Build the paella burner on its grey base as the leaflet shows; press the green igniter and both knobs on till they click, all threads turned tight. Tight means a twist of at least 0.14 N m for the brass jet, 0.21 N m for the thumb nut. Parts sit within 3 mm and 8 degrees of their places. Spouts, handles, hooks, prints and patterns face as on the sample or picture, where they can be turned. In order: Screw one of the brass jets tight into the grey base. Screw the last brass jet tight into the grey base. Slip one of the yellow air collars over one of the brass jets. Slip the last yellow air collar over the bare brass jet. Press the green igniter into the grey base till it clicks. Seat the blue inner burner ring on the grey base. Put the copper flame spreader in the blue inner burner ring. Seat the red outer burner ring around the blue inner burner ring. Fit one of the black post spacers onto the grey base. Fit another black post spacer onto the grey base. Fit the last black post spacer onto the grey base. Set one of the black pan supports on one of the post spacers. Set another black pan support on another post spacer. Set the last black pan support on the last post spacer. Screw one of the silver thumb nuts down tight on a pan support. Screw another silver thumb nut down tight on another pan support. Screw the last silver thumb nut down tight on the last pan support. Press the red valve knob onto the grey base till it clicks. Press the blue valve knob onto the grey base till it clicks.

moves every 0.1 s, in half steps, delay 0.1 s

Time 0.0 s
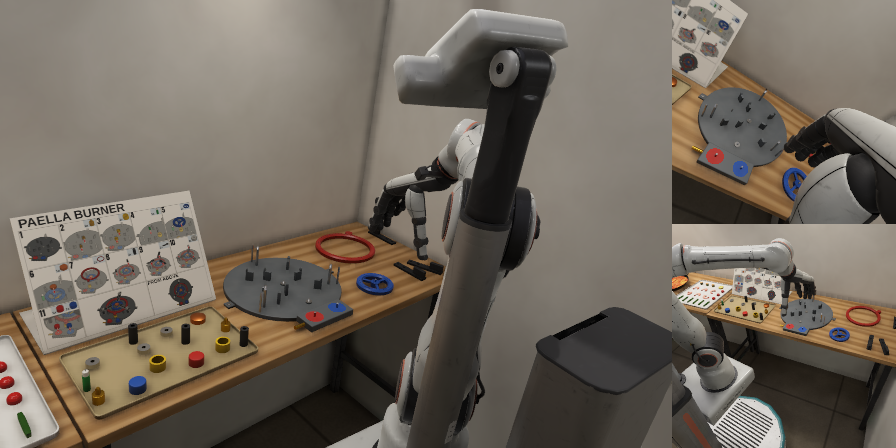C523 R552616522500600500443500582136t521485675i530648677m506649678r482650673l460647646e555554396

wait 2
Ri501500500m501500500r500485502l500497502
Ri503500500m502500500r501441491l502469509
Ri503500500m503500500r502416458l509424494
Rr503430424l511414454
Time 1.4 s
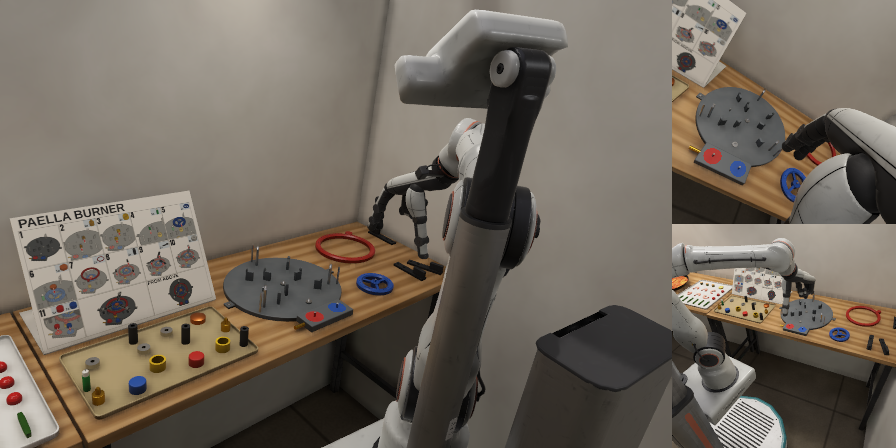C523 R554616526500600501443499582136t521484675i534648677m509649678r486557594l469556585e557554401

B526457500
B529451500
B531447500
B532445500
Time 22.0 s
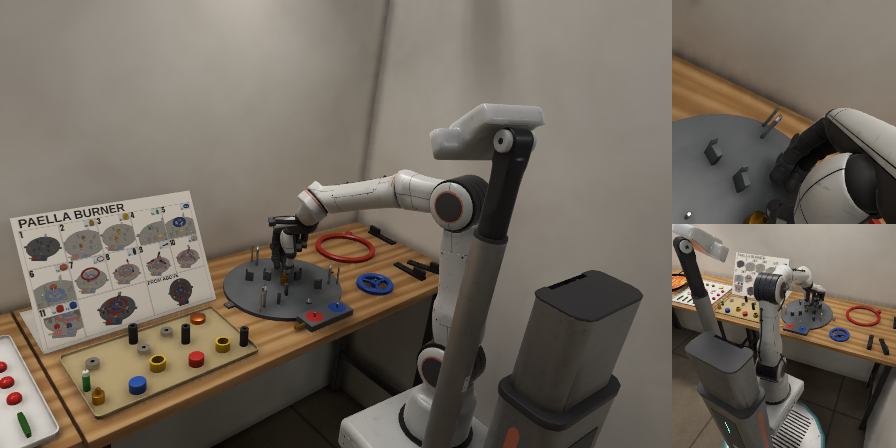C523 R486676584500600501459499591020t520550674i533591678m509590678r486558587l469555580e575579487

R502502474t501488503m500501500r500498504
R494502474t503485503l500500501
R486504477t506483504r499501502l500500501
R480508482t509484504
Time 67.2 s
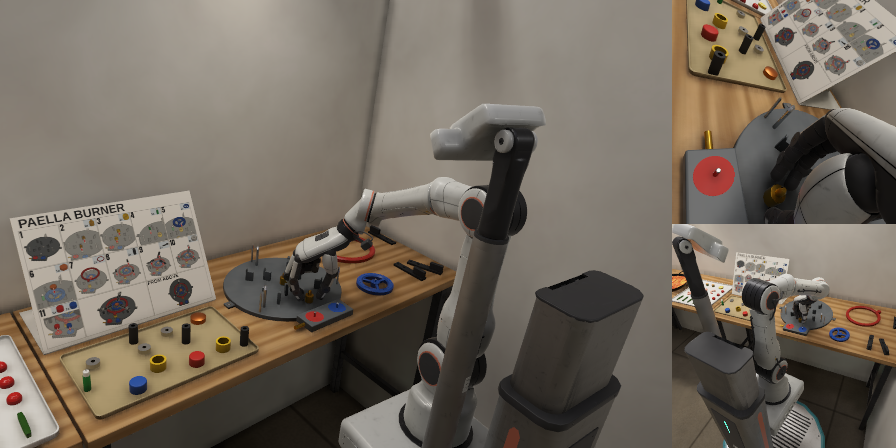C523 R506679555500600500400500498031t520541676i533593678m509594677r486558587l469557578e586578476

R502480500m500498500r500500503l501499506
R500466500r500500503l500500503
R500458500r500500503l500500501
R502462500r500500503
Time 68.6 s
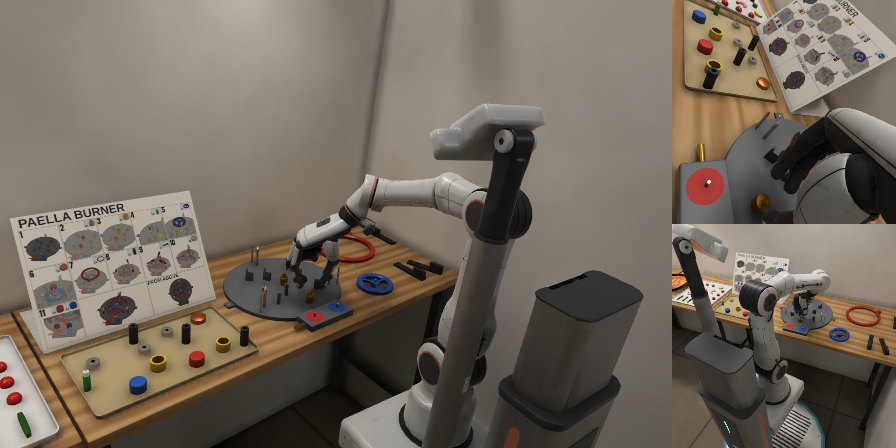C523 R506669556500600500400500498046t521526679i532610682m507576664r486557594l469555584e587578474

Rt501466495i492530494m502492452
Ri493513496m501500476
Rm501499489
hold
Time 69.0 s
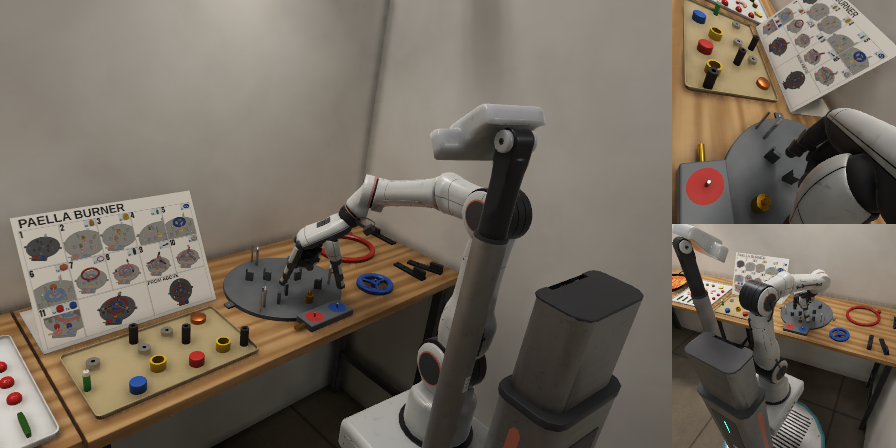C523 R506669556500600500400500498097t522486676i523646677m509562609r486557594l469555584e587578474

hold
R502488500t500502501i499492502
R500476496t500507502i500486502
R488464483500502500500t500511501i500484501
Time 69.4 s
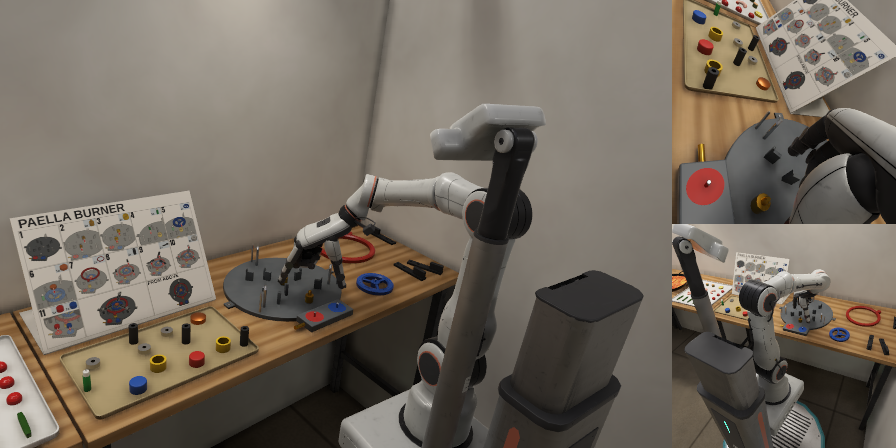C523 R506668556500600500400500498098t521484675i522646677m509562606r486557594l469555584e587578474

R475462470500504500500t500513501i500489500
R464472455500506500500t500510500i500490500
R457490446500508500500i500488500
R452500440500508500500t500504498i500489500
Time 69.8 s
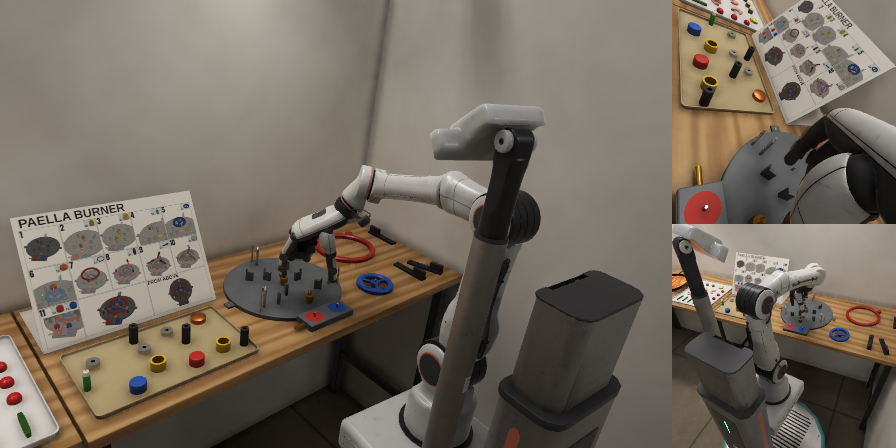C523 R501661550500600500400500500074t522500678i521628678m509562605r486557594l469555584e590579470

R454500442500506502500t500509500i500490500
R454500442500506502500t500511500i500489500
R455498444500508502500t500512500i500489500
R452500442498508502500t500510500i500488500
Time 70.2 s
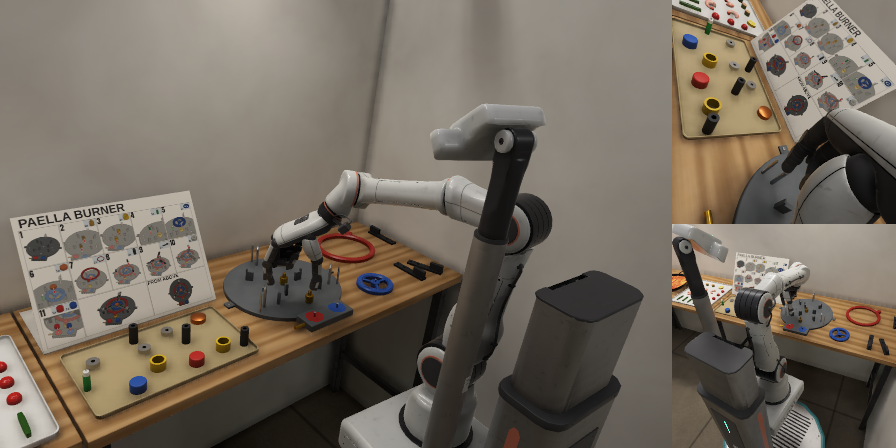C523 R491661537501600501400500506058t521508677i522613678m509562605r486557594l469555584e595579467

R452498442498506502500t500511500i500494500
R452498442500506502500t500511500i500495500
R455498444500508504500t500511500
R454498442500508504500t500510500
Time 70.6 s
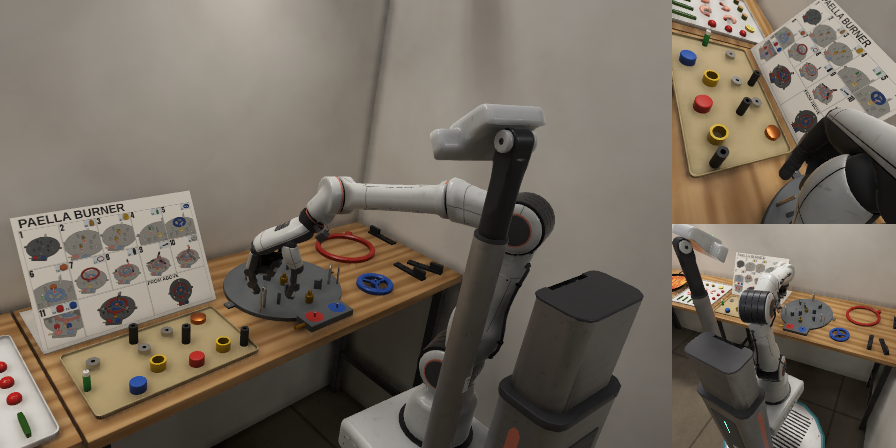C523 R480661525501600500401501512040t521522677i522603678m509562605r486557594l469555584e598580469

R455498444500506502500t501508499i501489498m500500499r500500499l501500499
R455498444500506502500t500501500i500499500m499500500r499500500l501500500
R454500442498506502500t499501500i499502500
R452502442498506502500m500500501r500500501
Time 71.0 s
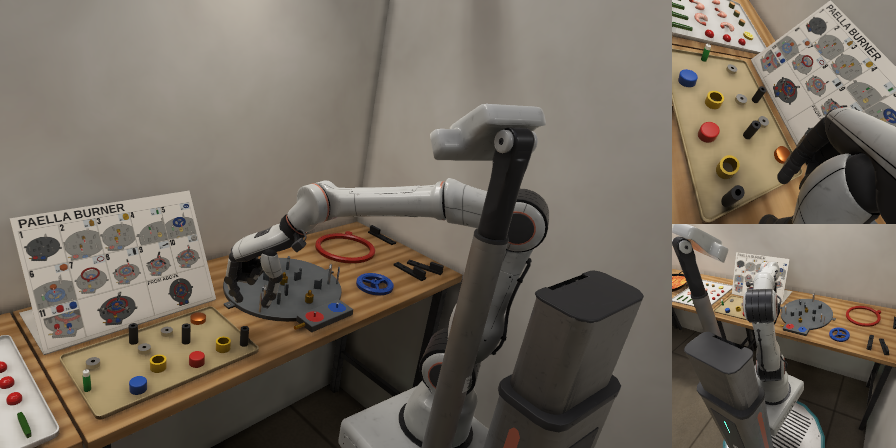C523 R470661512500600501401500517026t522532676i522596677m509562605r486557593l470555584e597579473

R457508448500508502500t500501500
R466526455500506502500
R475540468498504502500
R487542485
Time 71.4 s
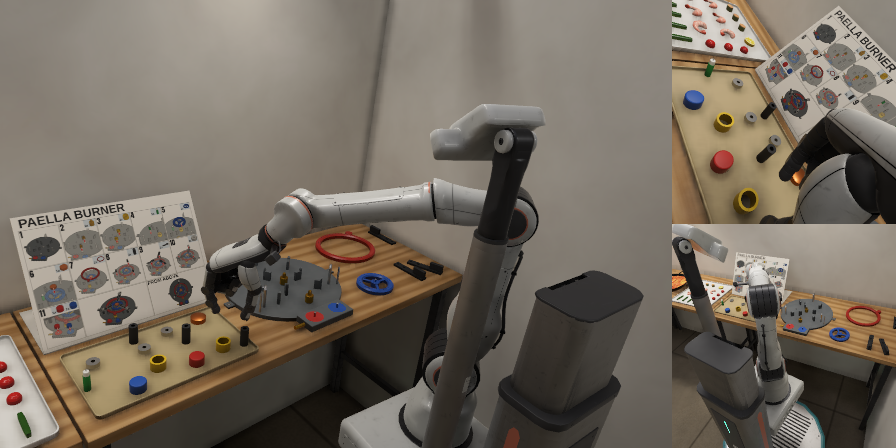C523 R460664501500600501402500522029t521531677i521601678m509562606r486557594l470555584e592579476

R497530494
R504514500
hold
hold
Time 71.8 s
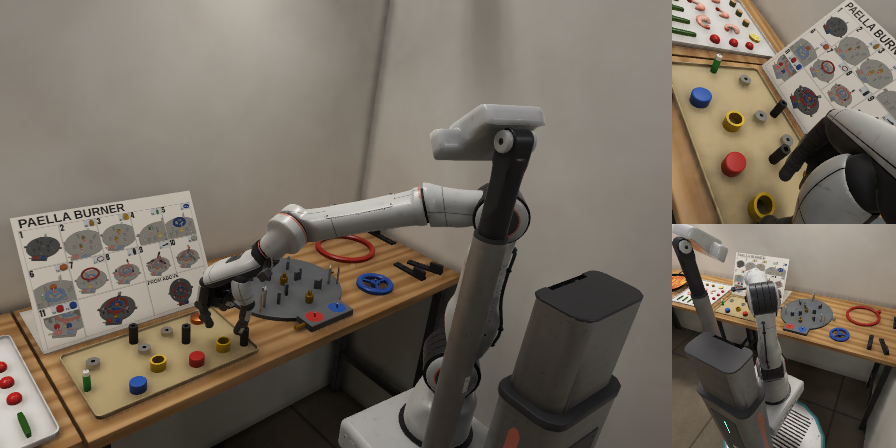C523 R458671498500600500403500523029t521531677i521601678m509562606r486557594l470555584e589578477

hold
hold
R502500504
hold
hold
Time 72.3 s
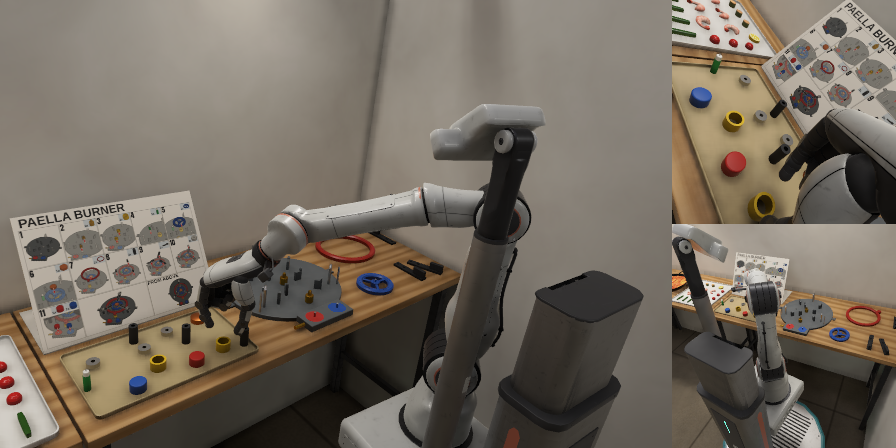C523 R458671499499600500403499523029t521531677i521601678m509562606r486557594l470555584e590578477

hold
R502508502
R500522502
R500538502
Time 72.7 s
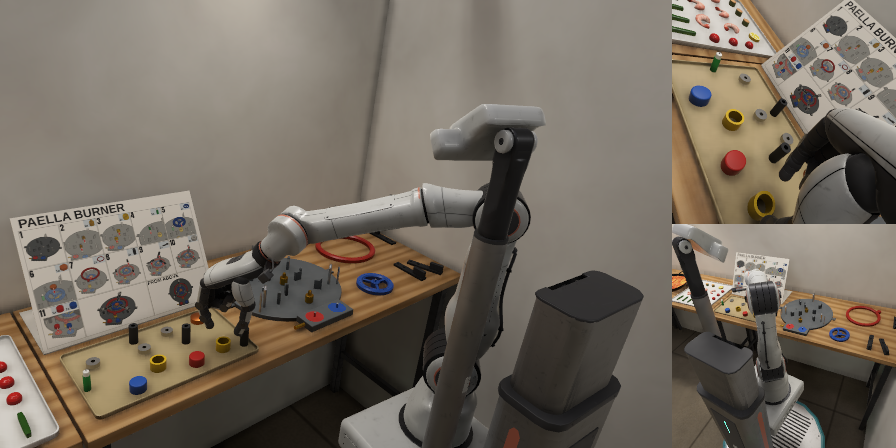C523 R458672499500600500403499523029t521531677i521601678m509562606r486557594l470555584e589578477

R500546502t500503500i500497500
R502538502t500509500i500491500
R502524500t500512500i500488500
R502510500t500512500i501488500
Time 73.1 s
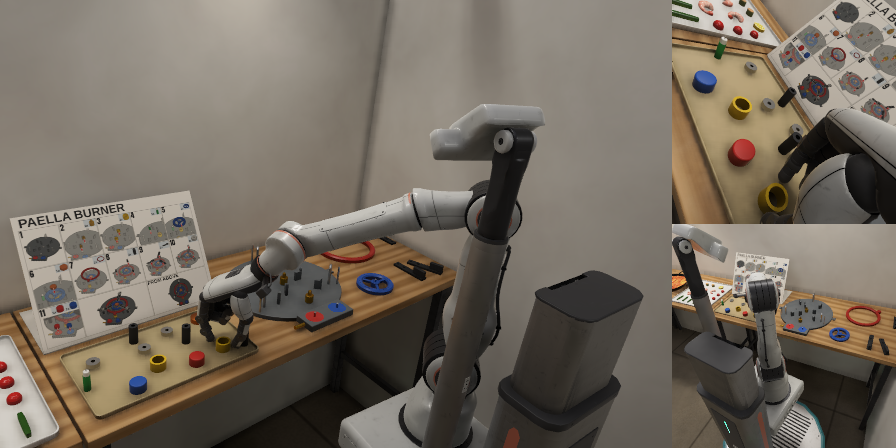C523 R458681499500600500403500523021t521537677i522596678m509561606r486557594l470555584e586578478

Rt500502499i500496499
Rt501509497i501490497m500500497r500500497l500500498
Rt502517495i503482494m500499495r500500496l501500496
Rt502522493i503480493r500500496
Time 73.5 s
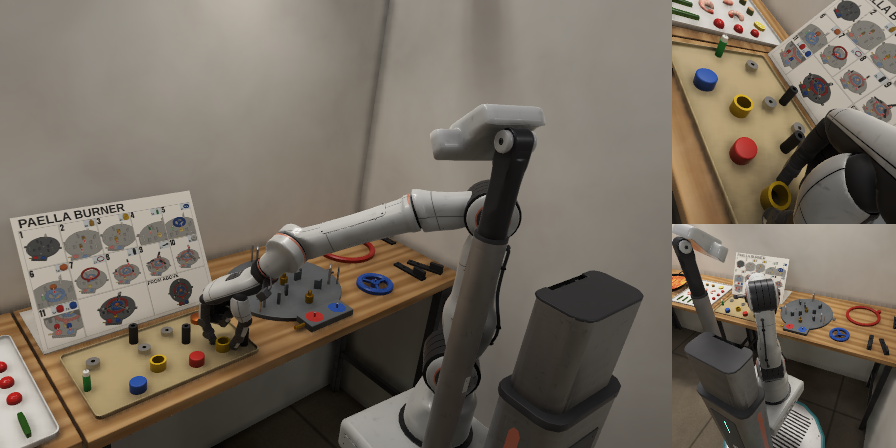C523 R458682499500600500403499523014t521541676i522590678m509562604r486557592l470555583e585578478

Rt502522493i503479493m500500495r500500496l501501496
Rt502522494m500500495r500500496l501501496
Rr500500496
Rm500500496r500501496l500501497
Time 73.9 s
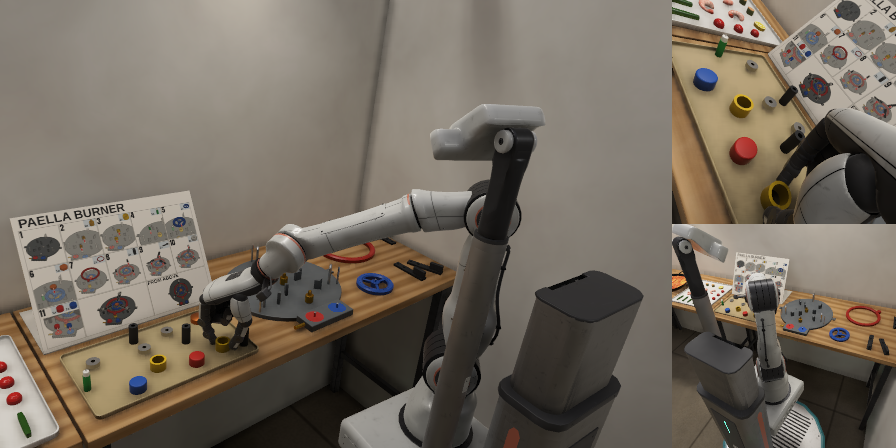C523 R458682499499600500403499523012t521542676i522590678m509561597r486557586l471556578e585578478

Rm500500496r500501496l500501497
hold
R502488500m500500496r499501496l500501497
R502476502
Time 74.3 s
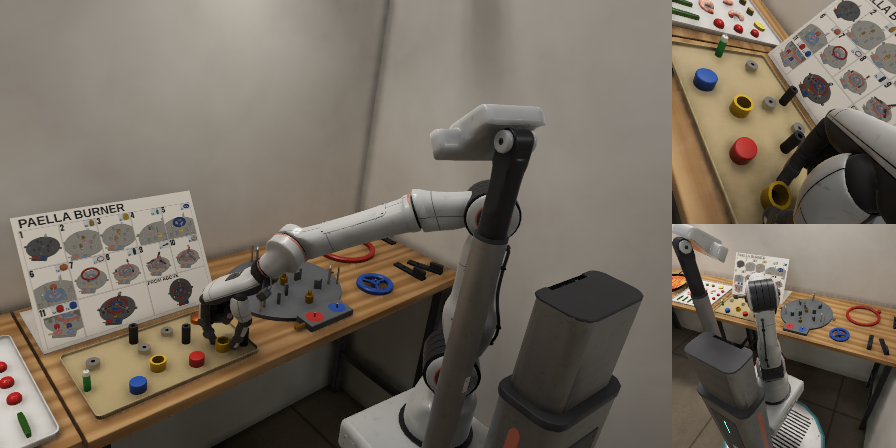C523 R458682499500600500403500523013t521542676i522590678m509561593r487558583l470558575e585578478

R502454502m500501497r499502498
R502436504m500502498r500502499l500501499
R505424512500502500500
R511426527500506500500m500502499r500502499
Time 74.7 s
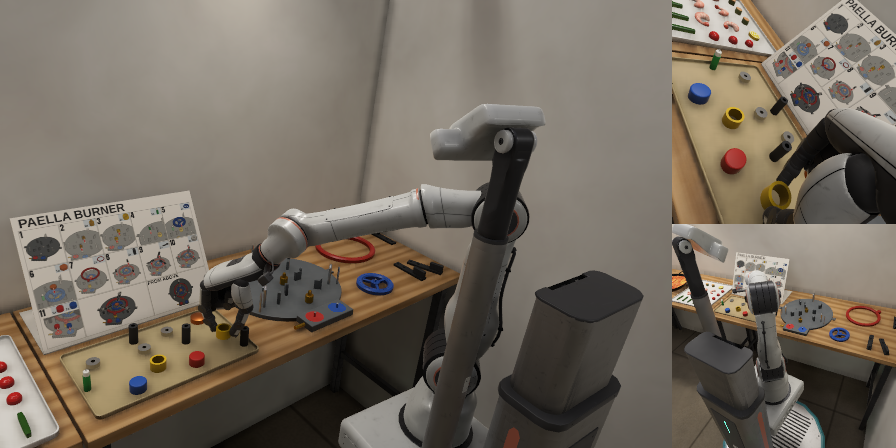C523 R458671500499600500403499523013t521542676i522590678m509563589r486560580l469559573e589578477

R521442552500510500500
R529462578500516498500
R535482591500518498500
R535494595500520500500
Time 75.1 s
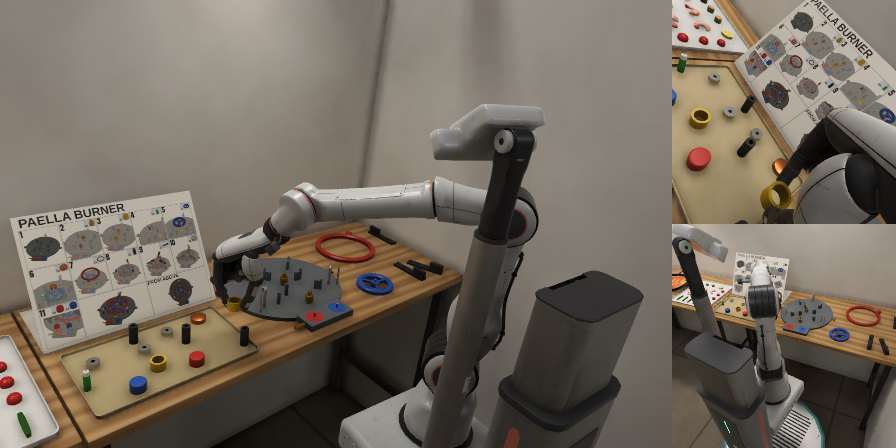C523 R463660512499600500405499532014t521542676i522590678m510564589r486561580l469559572e593579475

R537500599502520500500
R537502597502520498500
R537500597502520498500
R537500599502520500500
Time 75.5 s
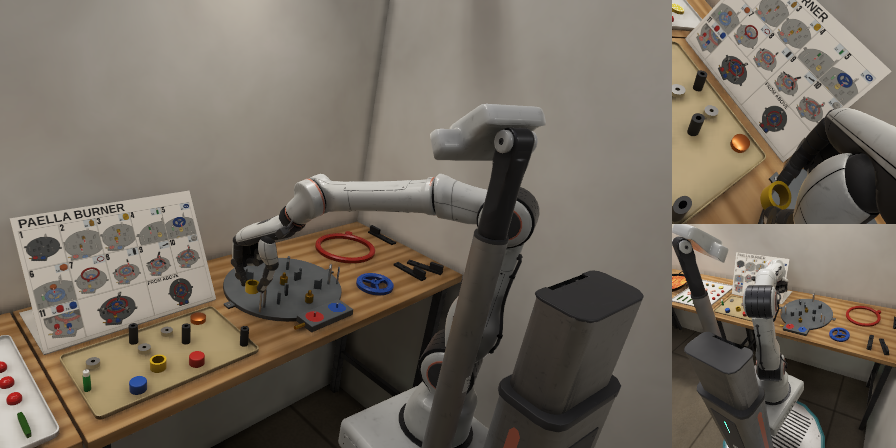C523 R471660533499600499411500545014t521542676i522590678m510564589r486561580l469559572e593579474

R535500597502520500500
R537500599502522500500
R535500595502520500500
R535502595504520498500
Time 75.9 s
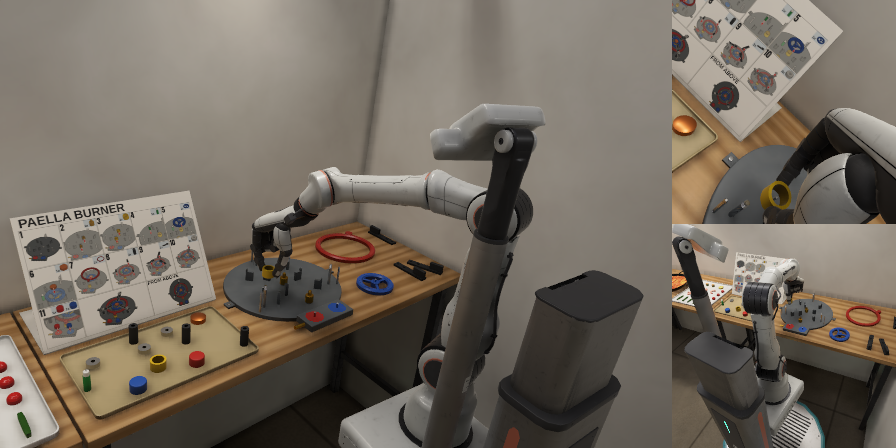C523 R479660556499600499420500560014t521542676i522590678m510564589r486561580l469559572e588578476

R535502595504520498500
R534506587502518500500
R526522566502514500500
R516538543504510500500
